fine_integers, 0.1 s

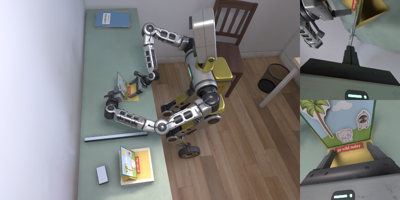R 466 -66 17, 70 -6 -71, -7 -100 1, 99. L 558 2 135, -18 -95 -25, 91 -6 -42, 0. Base. Camera 506 768 1142, -12 -54 -83, -99 13 6
46608,-6636,1731,28718,-1017,11838,9906,55780,231,13481,12915,16831,-14685,21,0,0,0

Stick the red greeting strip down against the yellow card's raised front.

46677,-6513,2181,28718,-1018,11837,9906,55780,229,13484,12912,16827,-14689,0,-1,1,-3
